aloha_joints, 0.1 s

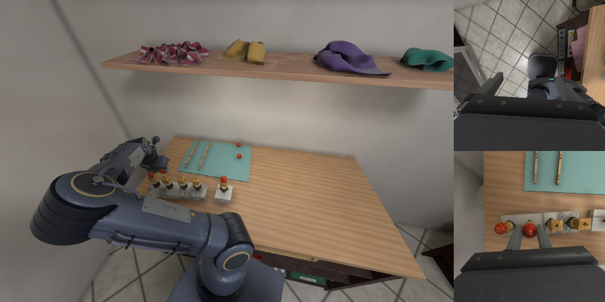R joints -42 59 -86 97 39 48 22, 497 -365 1002, 13 -31 -94, -92 -39 0, 31. L joints -12 3 6 78 -20 105 13, 370 247 1284, 0 0 -100, 0 -100 0, 110. Torso joints 558. Base. Head -64 43. Camera 9 -74 1576, 32 -65 -69, -90 -44 0
[-0.207, 0.045, 0.097, 1.354, -0.350, 1.836, 0.227, 1.00, -0.726, 1.038, -1.493, 1.701, 0.679, 0.840, 0.385, 0.28, 0.558, 0.000, 0.000, 0.000, -1.119, 0.756]

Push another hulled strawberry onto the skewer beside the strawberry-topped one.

[-0.206, 0.045, 0.097, 1.354, -0.350, 1.836, 0.227, 1.00, -0.716, 1.055, -1.466, 1.710, 0.695, 0.813, 0.390, 0.27, 0.558, 0.000, 0.000, 0.000, -1.119, 0.756]
